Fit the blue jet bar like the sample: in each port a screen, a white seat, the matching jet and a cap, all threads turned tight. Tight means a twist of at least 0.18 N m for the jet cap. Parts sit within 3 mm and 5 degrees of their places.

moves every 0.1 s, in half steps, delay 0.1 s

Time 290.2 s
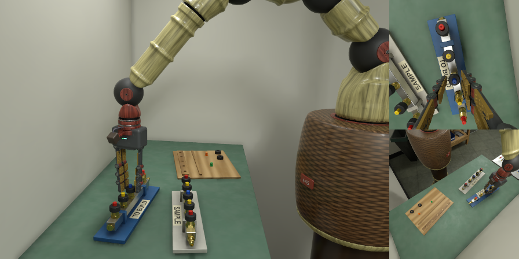C514 R454601478500600500403500522036e529457481

R503496501497390499500
R503496501500390500500
R502496499500390500500
R502496499500390500500
R502496499500390500500
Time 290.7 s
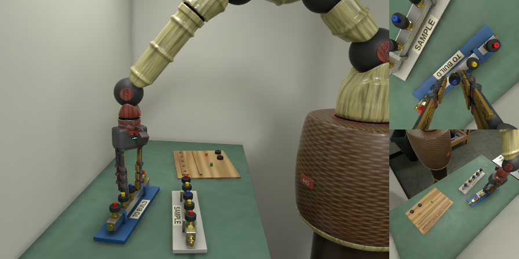C514 R454600478500600500431500428036e529457481

R503496501500390500500
R503496501498398501500
R503496501500436500500
R502496499500478500500
hold
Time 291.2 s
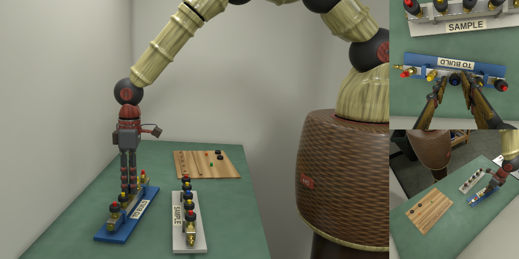C514 R454600478500600500504500400036e529457482

R504498498500500500484
hold
R503496501
hold
hold
hold
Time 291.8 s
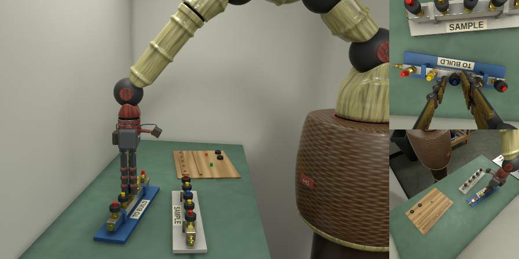C514 R454601478500600500504500400036e529457481

hold
hold
hold
hold
hold
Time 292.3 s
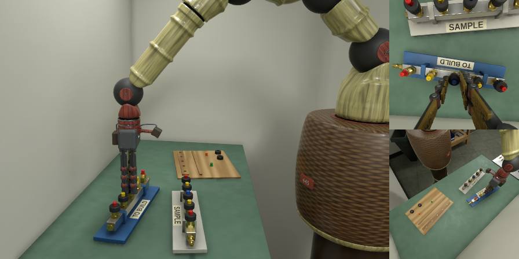C514 R454601478500600500504500400028e529457481

hold
R503496501500506500490
R503496501500538500500
R503496501500574500500
R503496501500590500500
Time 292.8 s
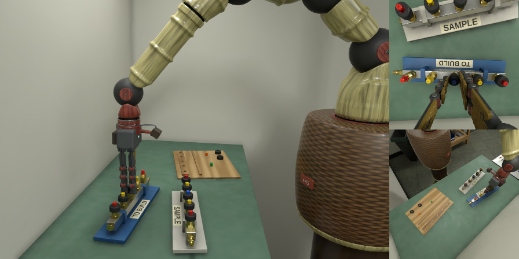C514 R454601478500600500485500401027e529457481

R504496500500592500500
R504496500502592499500
R504496500502590499500
R504496500502590499500
R504496500502592499500
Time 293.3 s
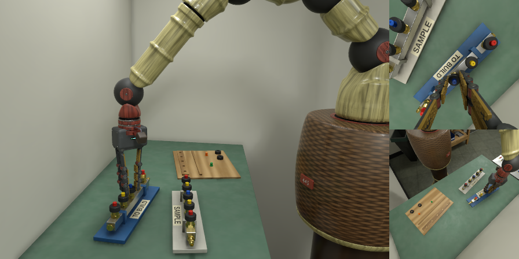C514 R454601478500600499411499455027e530457482

R504496500502592499500
R504496500502590499500
R504496500502584499500
R504496500502578499500
R504496500501570497500
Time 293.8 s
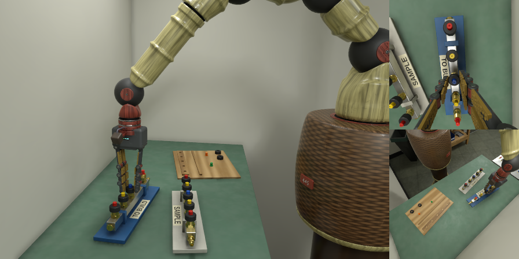C514 R454601478499600500403499526027e530457481

R504496500501564497500
R505496502500560500500
R504496500500560500500
R504496500502558499500
R504496500502552499500
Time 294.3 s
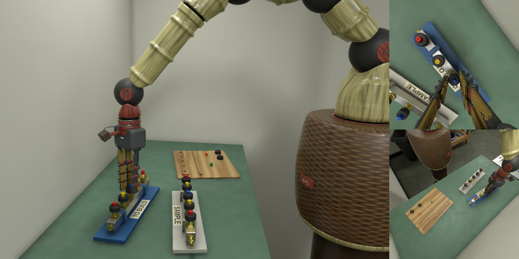C514 R454601478500600500432500574027e530457482

R504496500500532500500
hold
R504496500500504500500
hold
R504496500500502500510
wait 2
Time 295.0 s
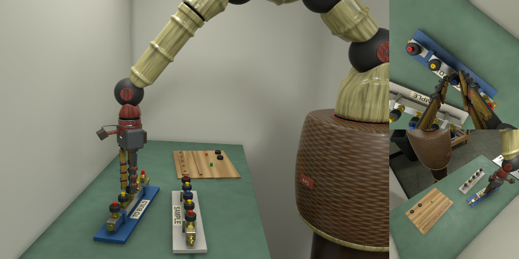C514 R454601478499600500447500585027e530457481

hold
hold
hold
hold
hold
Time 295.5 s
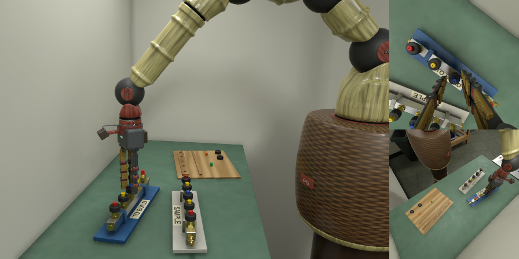C514 R454600478500600500448500585037e530457481

hold
hold
R503474501
R507452506500496500500
R520444529500480500500
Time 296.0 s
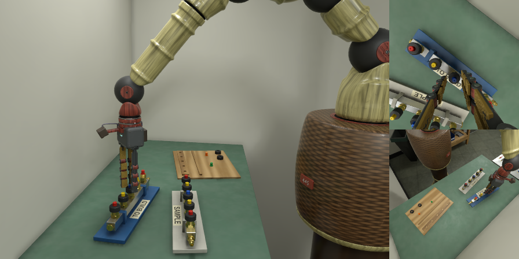C514 R454598478500600500447500585037e530456481

R539454558500462500500
R551472579499452498500
R555488588499450498500
R558498591500450500500
R556498590502450499500
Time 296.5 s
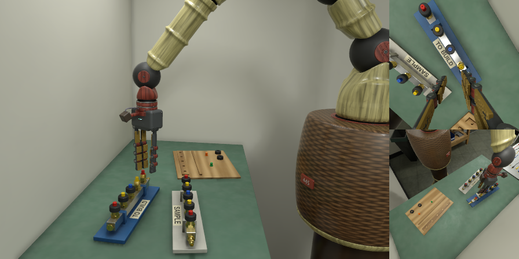C514 R466590496500600499420500560037e537445490

R559498588502450499500
R557496587502448499500
R559494588502448499500
R558496589502450499500
R558496589499450498500
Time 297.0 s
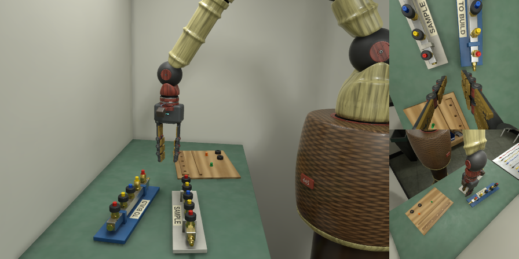C514 R481590521499600500401499516037e544439504

R558496589499450498500
R558496589502450499500
R559498586502450499500
R559498586502450499500
R558496589502450499500
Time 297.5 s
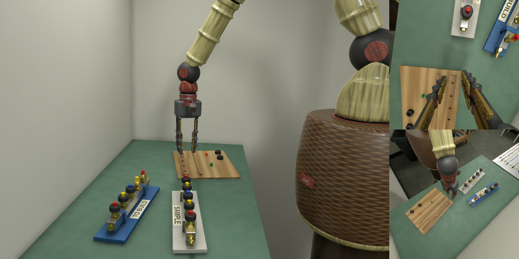C514 R496590546500600499405500469037e552437519

R558494589502450499500
R558496589500450500500
R558498589500448500500
R558498589502448499500
R557498587503450501500
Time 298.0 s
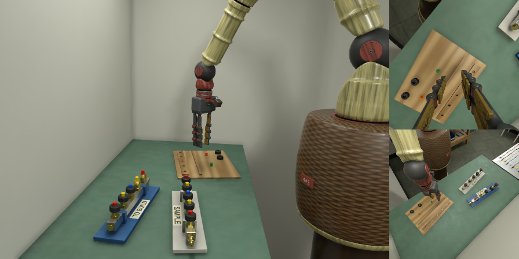C514 R511590571500600499430499429037e560436533

R557500587503450501500
R557508587502450499500
R556518585502450499500
R550536577502450499500
R542548567502450499500
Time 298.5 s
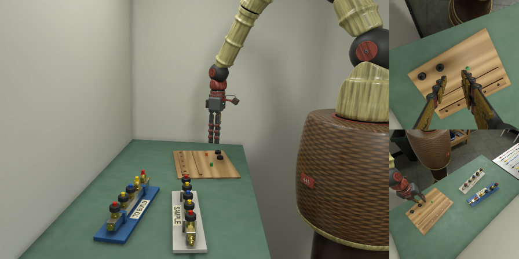C514 R526594595500600499470499405037e568440547

R531554544502450499500
R519552525503452501500
R510542509503460501500
R504528500503472501500
R501512497503484501500
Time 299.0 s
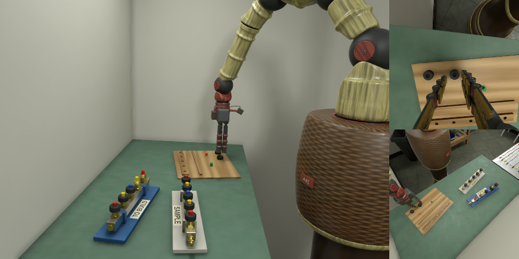C514 R531608604500600499513499401037e569453558

hold
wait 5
R501496497
hold
hold
hold
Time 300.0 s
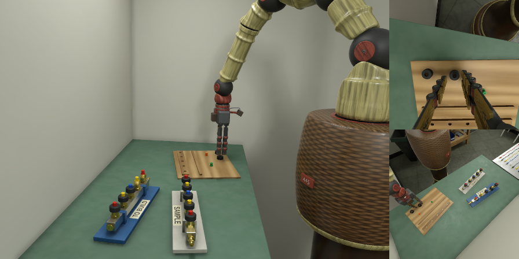C514 R531609604500600500515500401037e569453557

R504508498
R504518498
R505524496
R504520498
R503516497
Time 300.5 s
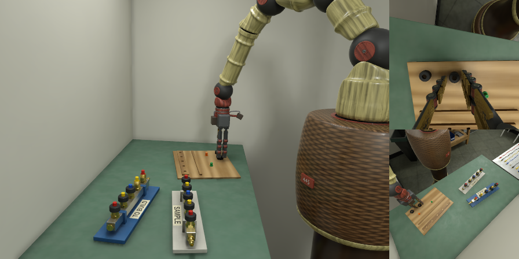C514 R531613603500600500515500401037e568456558

R502508499500500500500
hold
hold
R502496499500500500486
hold
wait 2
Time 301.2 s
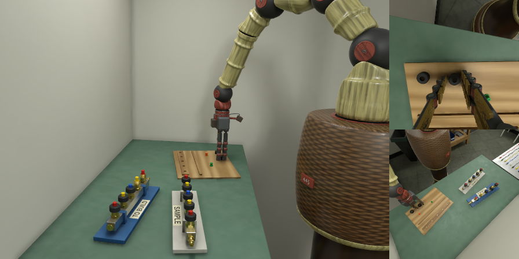C514 R531615604500600500515500401037e567458559

hold
R503496497
hold
hold
R502496499500500500494
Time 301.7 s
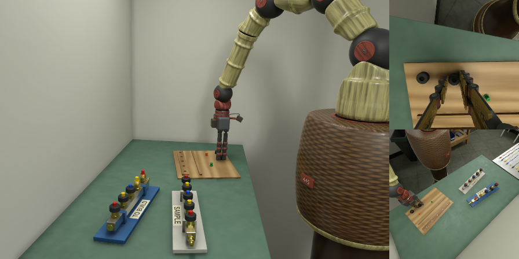C514 R531615603500600500515500401028e567458559

hold
hold
R500472496
R496446491500496500500
R487420477500476500500
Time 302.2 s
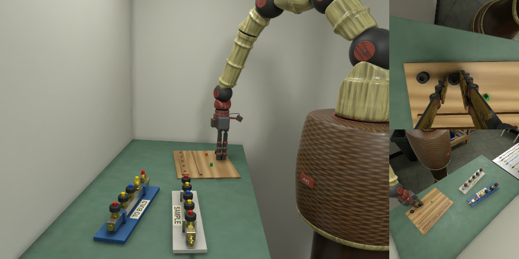C514 R531614603500600500515500401027e567457559

R477414460500456500500
R463420440500446500500
R452436424497442499500
R445452417497442499500
R441464414498442501500
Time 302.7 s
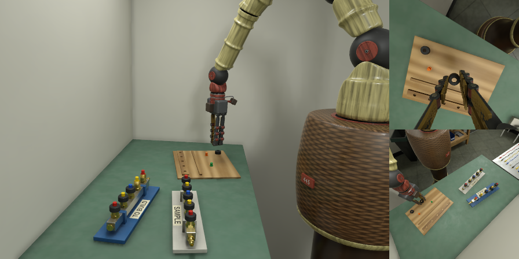C514 R523594591500600501551500414027e567441546

R442476409498444501500
R441484407498444501500
R441490407498444501500
R441494407499442503500
R441496407499442503500
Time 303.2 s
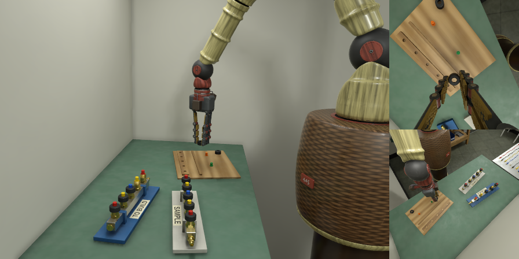C514 R506589566501600501588499452027e559436531

R440496406498444501500
R438496406498444501500
R439496408498444501500
R441498407498444501500
R441498407498444501500
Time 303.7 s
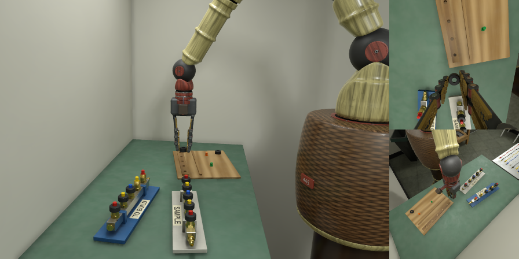C514 R489589541501600501600499504027e549437516

R441498407499444503500
R439496408497444503500
R441496407498444501500
R439496408498444501500
R442498409498444501500
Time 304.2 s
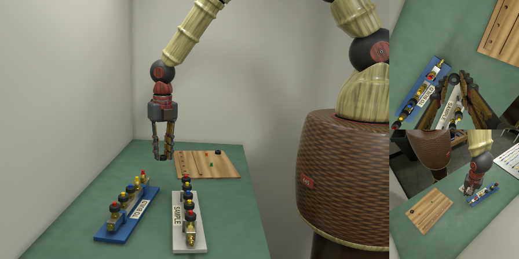C514 R472589516501600501584499554027e541441502

R443498413498444501500
R452504424498444501500
R463510441499446503500
R479518465497456503500
R491518484498468501500
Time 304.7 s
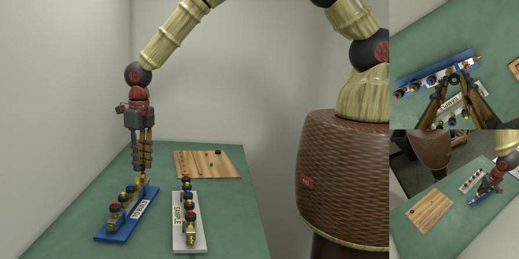C514 R458590495501600501545499589027e534448490

R500510496498482501500
hold
hold
hold
hold
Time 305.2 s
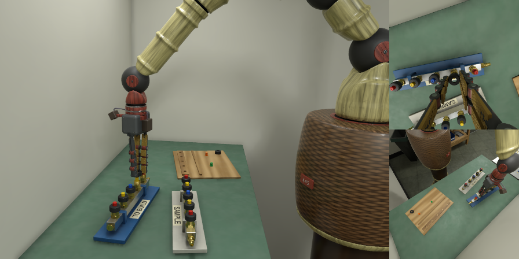C514 R457593493500600500531500595027e533451490

hold
R501500497
R499502498
R502512499
R502518499
R504520498
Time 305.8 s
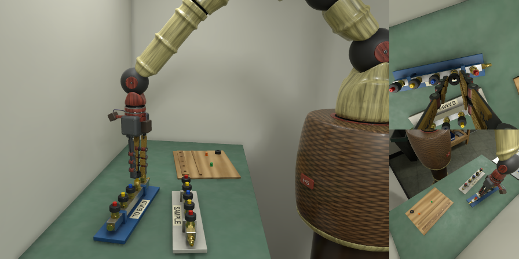C514 R456595493501600500531500595027e532452490

R502514499
R504508498
R504504498
R502500499
hold
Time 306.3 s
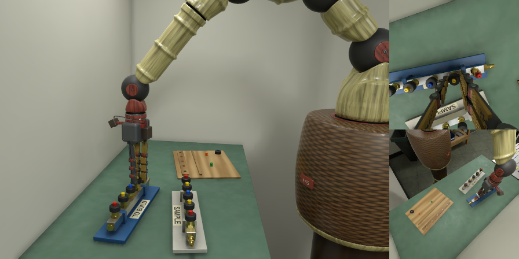C514 R456599493500600500531500595027e531455490

hold
R502498499501546502500
R502498499501592502500
R502498499500610500500
R502498499502610499500
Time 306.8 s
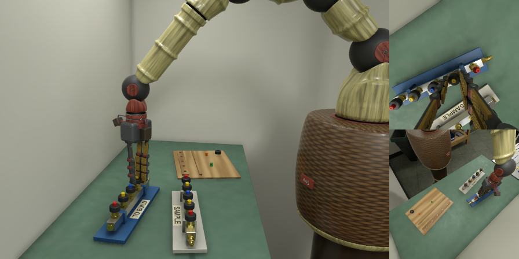C514 R456599493500600500568500573027e531455490

R502498499502610499500
R502498499500610500500
R502498499500610500500
R502498499502610499500
R502498499502610499500
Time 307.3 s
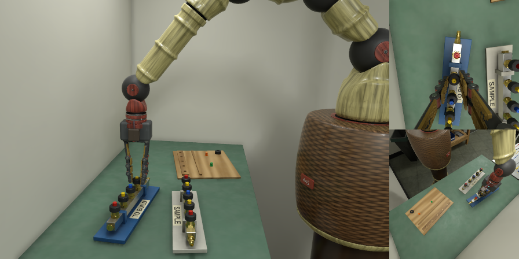C514 R456600493500600500599500489027e531455490

R502498499500610500500
R502498499500610500500
R502498499500610500500
R502498499500610500500
R502498499500610500500
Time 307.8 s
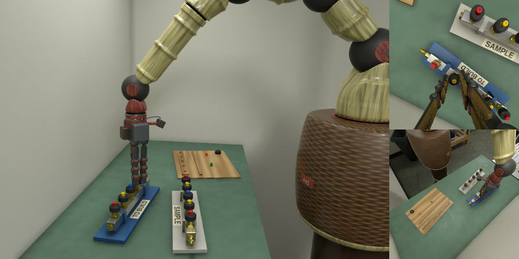C514 R456600493500600500542500409027e530456490

R502498499500610500500
R502498499502610499500
R502498499502610499500
R502498499502610499500
R504498498503608501500
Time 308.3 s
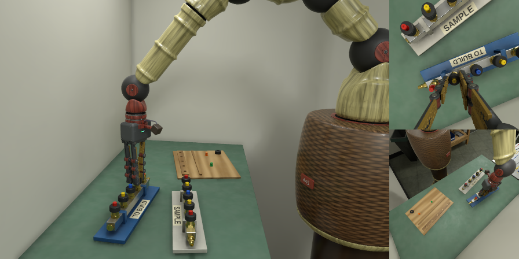C514 R456600493500600500443500418027e530456490

R504498498503608501500
R502498499502610499500
R502498499500610500500
R502498499500610500500
R502498499500610500500
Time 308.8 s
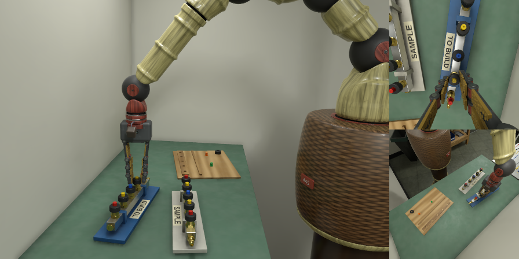C514 R456600493500600500400500505027e531455490

R502498499500610500500
R501498497500610500500
R501498497502610499500
R501498497502602499500
R502498499500564500500
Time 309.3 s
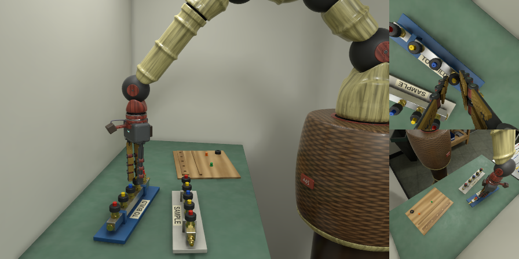C514 R456600493500600500453500588027e530456490

R502498499500524500500
hold
hold
R502498499501500502510
R502498499501500502509
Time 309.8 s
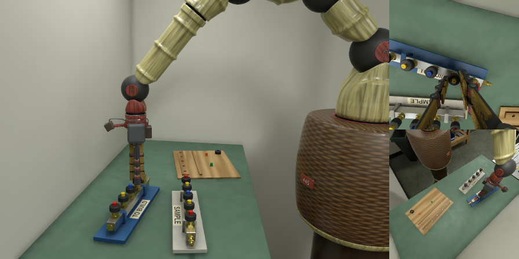C514 R456600493501600500481500598027e530456490

hold
hold
hold
hold
R504496498500492500500
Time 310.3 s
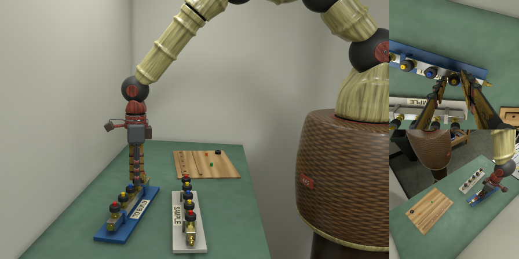C514 R456600493500600500481500598037e530456490

R504496498500454500500
R504496498498412501500
R502496499498394501500
R502496499500390500500
R504496498500390500500
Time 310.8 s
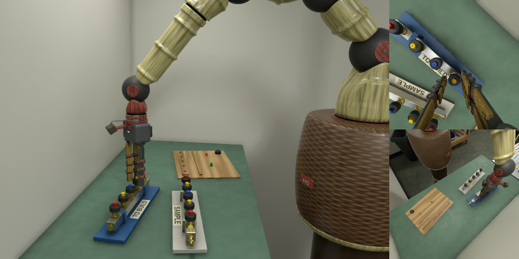C514 R456600493500600500433500574036e530456490

R504496498500390500500
R504496500500390500500
R502496499500390500500
R502496499500392500500
R502496499498392501500
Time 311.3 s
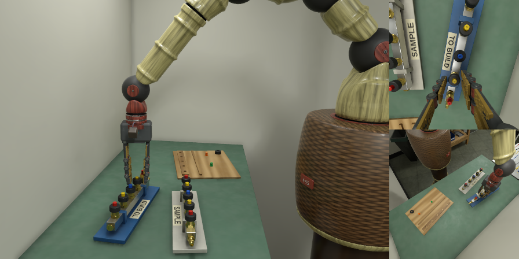C514 R456600493500600500402500481036e531456490

R502496499497390499500
R503496501500390500500
R502496499500390500500
R504496498500390500500
R502496499500390500500
